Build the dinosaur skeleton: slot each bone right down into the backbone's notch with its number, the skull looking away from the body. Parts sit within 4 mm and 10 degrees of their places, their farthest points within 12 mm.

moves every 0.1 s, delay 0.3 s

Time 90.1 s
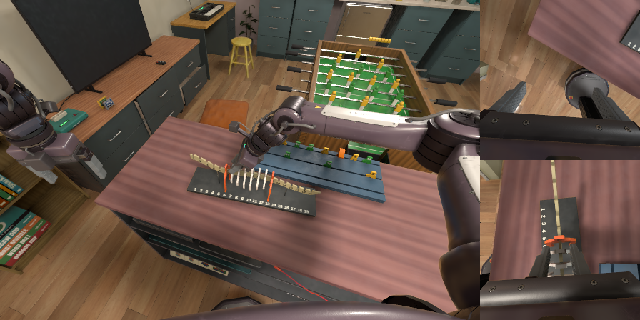C550 R498638357449585512523500597032e594561307 L402608325500600500599500510110e383526255 E493550

R540493500500516500500
R549498500500518500500
R554500500500518500500
R556500500500518500500
R556500500500518500500
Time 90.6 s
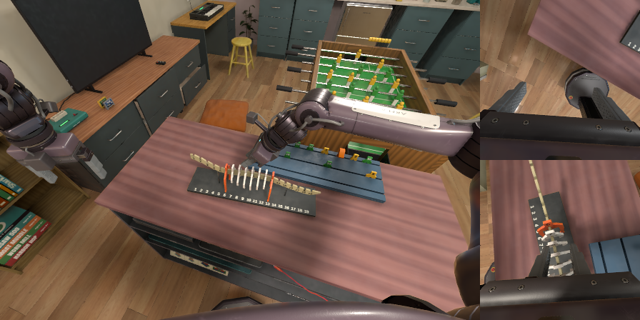C550 R513631357452585523543500590032e605558301 L402608326500600500599500510110e383526255 E493550

R555499500500518500500
R554499500500518500500
R554500500500518500500
R555500500500518499500
R555499500500518499500
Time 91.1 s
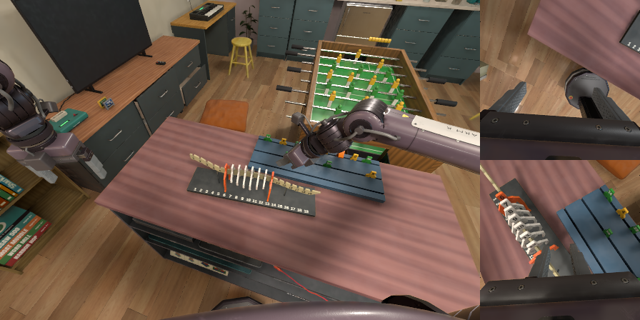C550 R543631358463585538572500570032e621558283 L402608326500600500599500510110e382526255 E493550

R555499500500518500500
R555500500500518500500
R555500500500518500500
R554501500500518500500
R554503500500518499500
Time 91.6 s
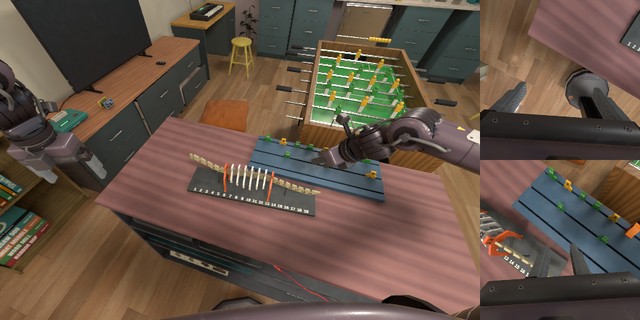C550 R573631358478585548591500541032e630557266 L402608326500600500599500510110e382526255 E493550

R554508500500518499500
R554514499501518500500
R552519499501517500500
R550522499500517500500
R547522499500517499500
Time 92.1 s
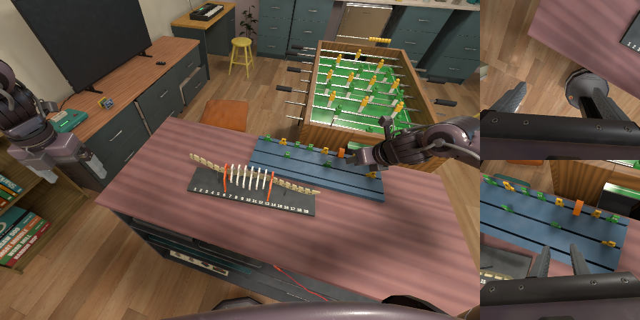C550 R604634359496585553600500507032e633556255 L402608326500600500599500510110e382526256 E493550

R542520499500517499500
R531514499500514500500
R518508499500510500500
R508502499
hold
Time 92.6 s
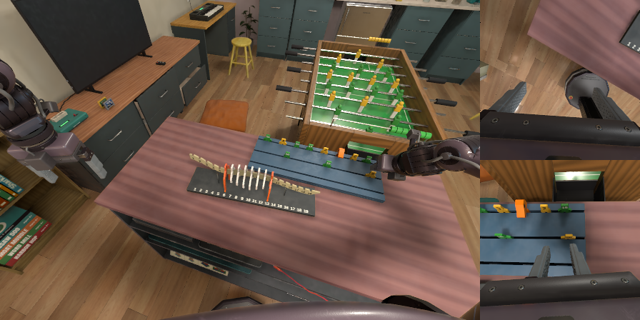C550 R629646358513585551597500475032e633556254 L402608326500600500599500510110e382526256 E493550

hold
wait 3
R498499499
hold
hold
R499499499
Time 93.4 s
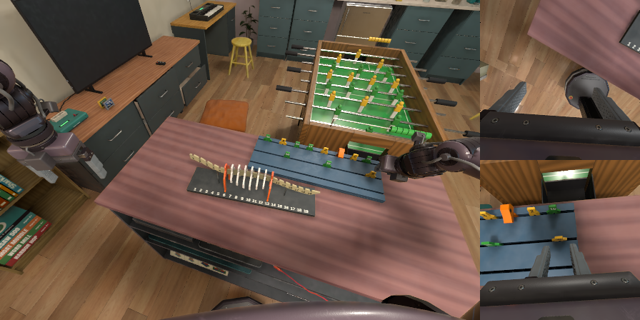C550 R633647358517585550595500469032e633557255 L402608326500600500599500510110e382526256 E493550

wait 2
R501506503
R502513507
R502520511501501500500
R503523513
R504522512
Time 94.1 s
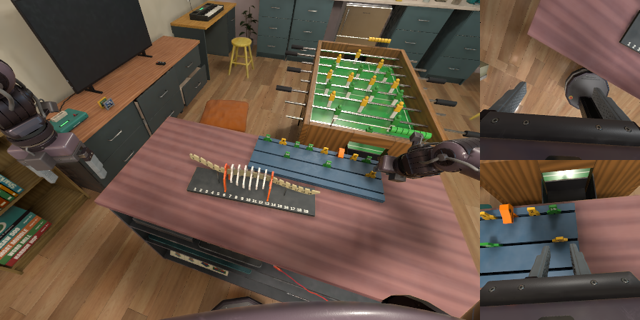C550 R633650360517585550595500469032e633557257 L402608326500600500599500510110e382526256 E493550

R503516509500500500468
R502509505
R501504502
hold
hold
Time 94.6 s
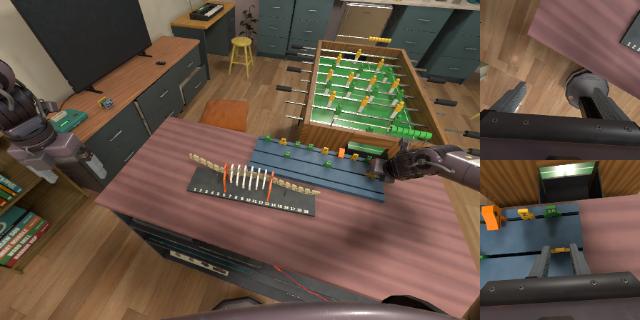C550 R635661366517585550595500468032e630562265 L402608326500600500599500510110e382526255 E493550

hold
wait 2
R499493499
R499485499
R498473499500499500500
R495463498500497500500
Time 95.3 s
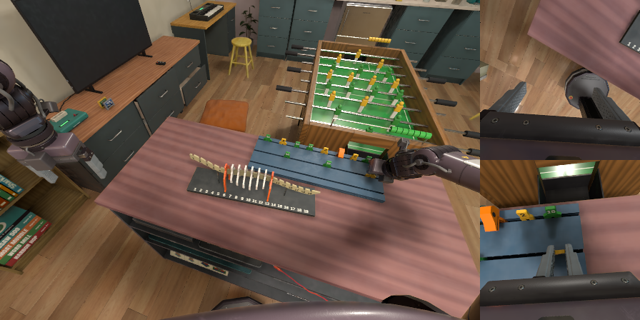C550 R635661366517585550595500468017e629563267 L402608326500600500599500510110e382526255 E493550

R486458498500493500500
R475457498500489500500
R465459498500487500500
R458462498500486500500
R455466497500486500500
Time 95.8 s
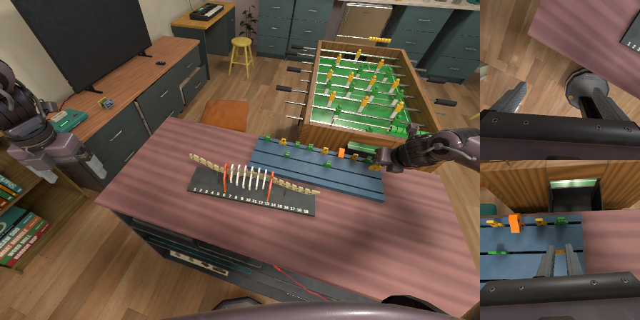C550 R630644366513585552597500476017e631559261 L402608326500600500599500510110e382526255 E493550

R453471497500486500500
R450478497500485500500
R446487496500484500500
R445494497500484500500
R446498496500484500500
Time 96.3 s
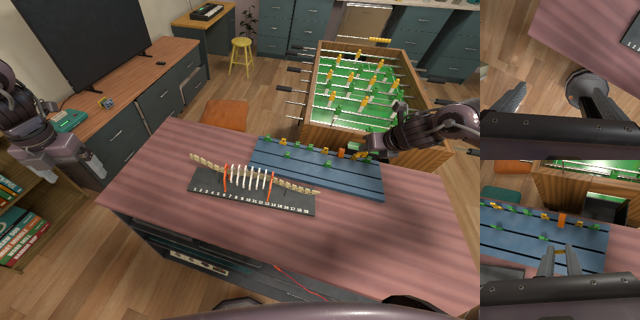C550 R607625366499585553600499502017e632556258 L402608326500600500599500510110e382526256 E493550

R445499496500483501500e493500522
R445500496500483501500
R445499496500484500500
R445500495500484500500
R446500496500483500500
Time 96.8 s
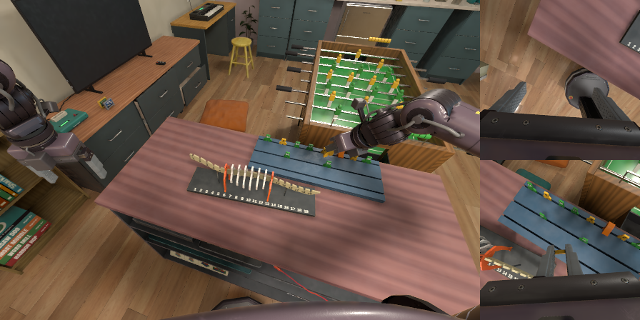C550 R577623364483585550594500533017e630557266 L402608326500600500599500510110e382526255 E493550

R446500496500483500500
R446499496500484500500
R446499496500484501500
R446499496500484501500e475501531
R446499495500484500500
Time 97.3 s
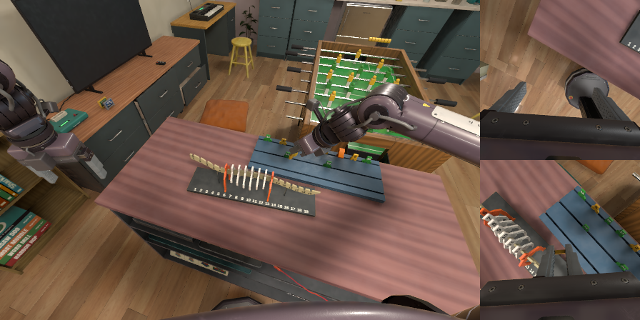C550 R546624363468585542579499561017e623559280 L402608326500600500599500510110e382526255 E493550

R446498496500484500500
R446499496500483500500
R446500496500483500500
R448501495500484501500
R452503495501484501500
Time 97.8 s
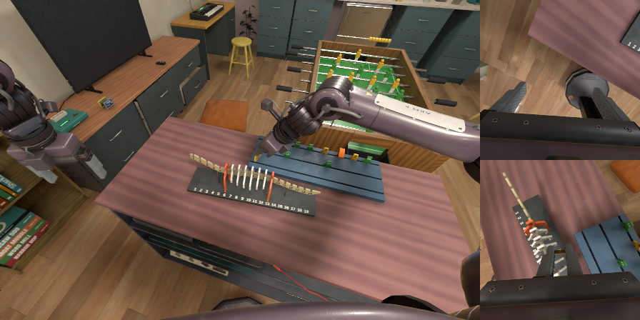C550 R516623361457585530556500583017e610560297 L402608326500600500599500510110e383526255 E493550

R458505496501485500500
R470505497500488500500
R483504498500491500500
R494501499500495501500
R500499499
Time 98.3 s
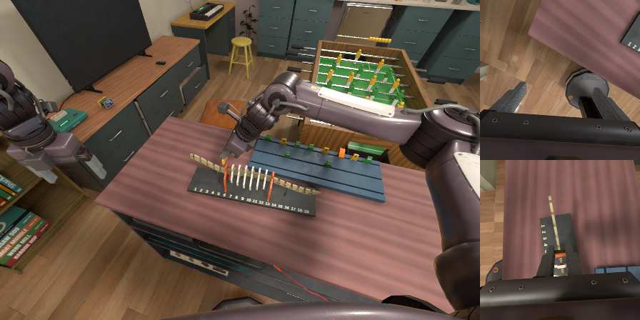C550 R489625360450585515529500596017e590561309 L402608325500600500599500510110e383526255 E493550

hold
hold
hold
hold
hold
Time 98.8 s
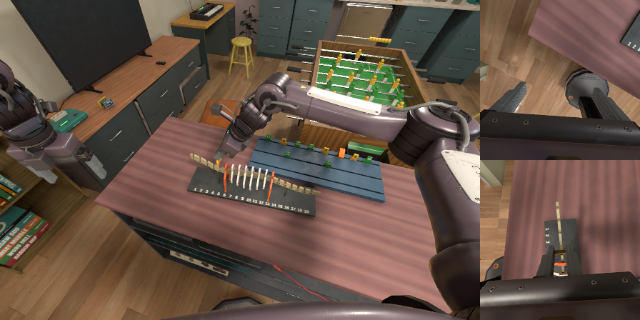C550 R486626360448585512523500597017e585561311 L402608325500600500599500510110e383526255 E493550

R503500498
hold
R502499499
hold
hold
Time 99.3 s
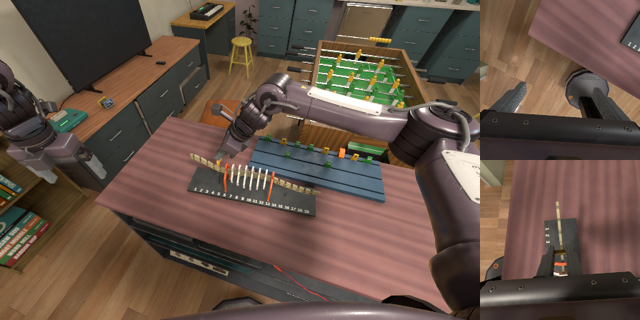C550 R487627359448585512523500597017e586561311 L402608325500600500599500510110e383526255 E493550

R500506499
R501512499501500500500
R502514499
R502513499
R501512499
R501511499
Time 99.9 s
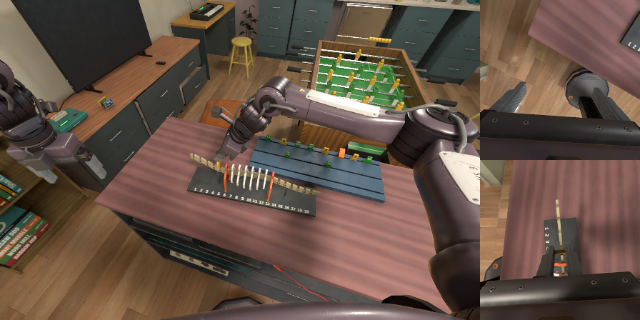C550 R486629360448585512523500597017e585562311 L402608326500600500599500510110e383526255 E493550

R501509498
R501507498
R501506499
R500506499
R500505499
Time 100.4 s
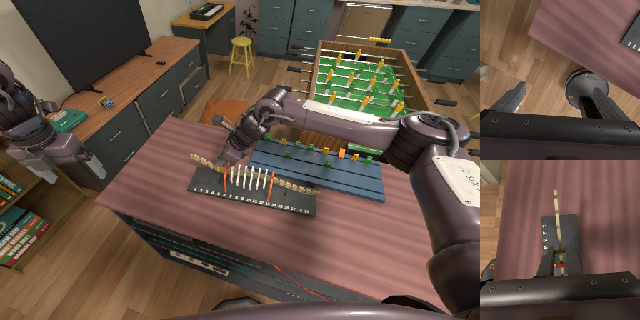C550 R487636360448585513523499597017e585565311 L402608326500600500599500510110e383526255 E493550

R501507498
R501508499
R501506499
R501503498
hold
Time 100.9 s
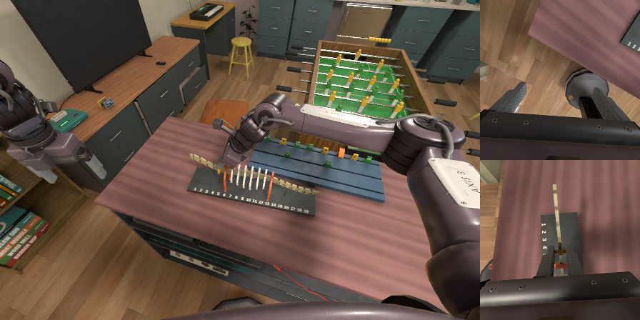C550 R486639360448585513523499597017e584567311 L402608326500600500599500510110e383526255 E493550

hold
R501502499499500499511
R501500498499500499515
hold
hold
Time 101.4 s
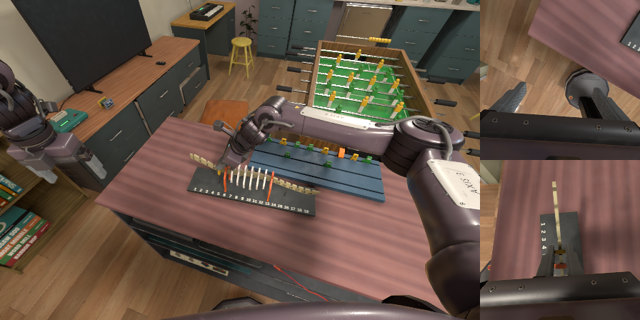C550 R486640360448584513523499597017e584568311 L402608326500600500599500510110e383526255 E493550

hold
R501497499
R501492499
R501487500
R503482501500503500500
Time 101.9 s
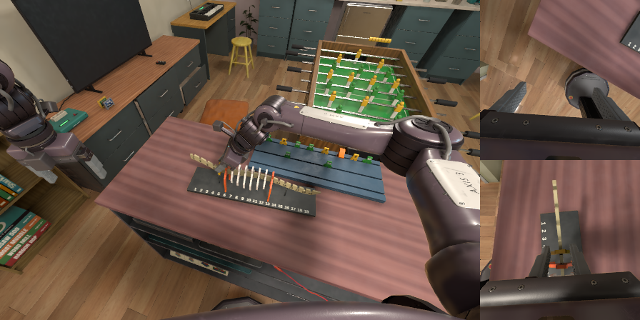C550 R487640360449585512523500597032e584567311 L402608325500600500599500510110e383526255 E493550

R507480503500507500500
R514484508500512500500e508492498
R520492512500516500500
R524498515500517500500
R526499517500518500500
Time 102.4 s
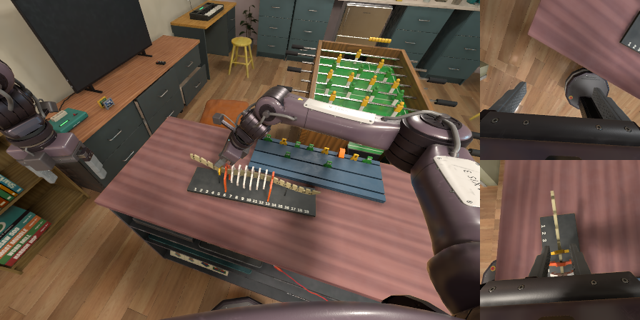C550 R488633361449585515528500596032e586565310 L402608325500600500599500510110e383526255 E493550

R528499517500518500500
R528500517500518500500
R528500518500518500500
R527499518501518500500
R528499517501518500500
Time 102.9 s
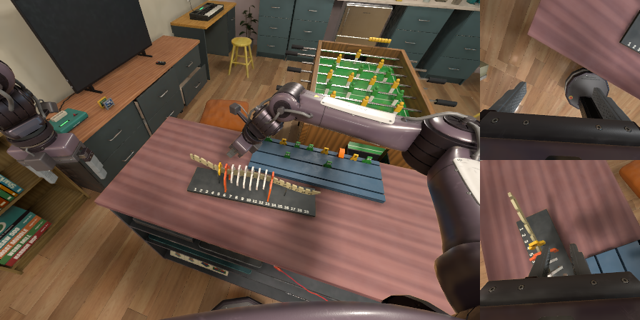C550 R500631369457585530557500582032e593564308 L402609326500600500599500510110e383526255 E493550

R528499517500517500500
R528499518500517500500
R527499517500518500500
R527499517500518500500
R527499517500518500500
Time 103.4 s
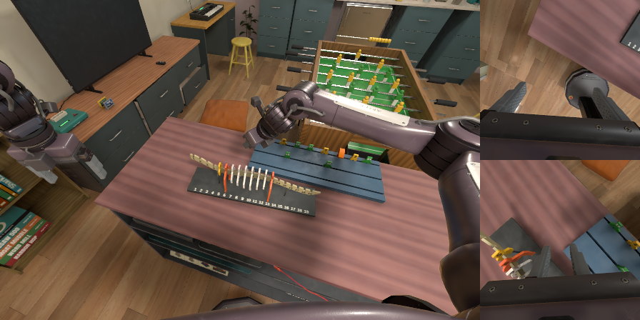C550 R515632380470585543582500558032e597564305 L402608326500600500599500510110e383526255 E493550

R527501517501518499500
R527504517501518499500
R528509516500518500500
R528514517500518500500
R528520517500518500500
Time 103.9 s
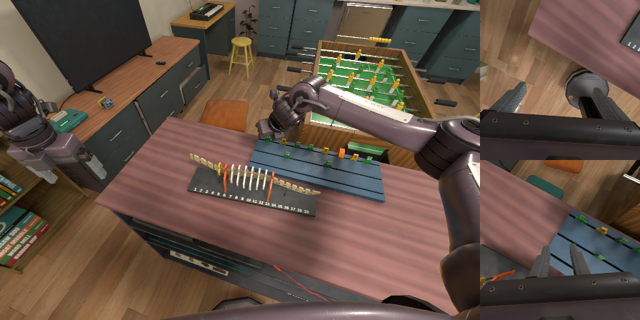C550 R530632390486585551596500527032e597565305 L402608326500600500599500510110e383526255 E493550

R527523516500517500500
R525522515501517500500
R521518513501517500500
R516513508500514499500
R510507504500510500500
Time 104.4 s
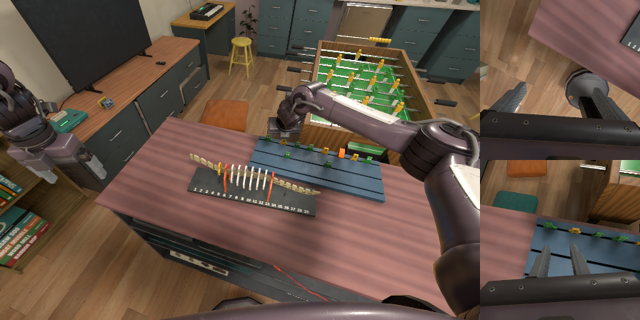C550 R545641400504585552600500492032e592568307 L402608325500600500599500510110e383526255 E493550

R505502501501505500500
hold
R501499498500500500500
hold
R500500500
